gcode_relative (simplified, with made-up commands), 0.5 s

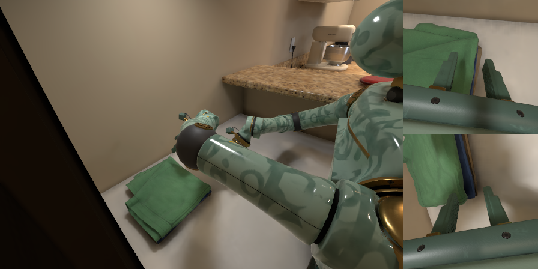R 505 -35 99, 43 51 -75, -16 -77 -62, 37. L 692 -11 136, 67 10 -73, -17 -94 -28, 38. Base. Camera 224 445 591, 51 -69 -52, -82 -57 -6

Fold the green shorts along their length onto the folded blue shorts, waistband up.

T1 G91 G1 X0.4 Y-0.3 Z-0.1 A0.1 B0.0 C0.0 S40.3
T2 G91 G1 X0.0 Y0.0 Z0.0 A0.0 B0.0 C0.0 S40.7
M100 (base) -4.4 1.2 0.0
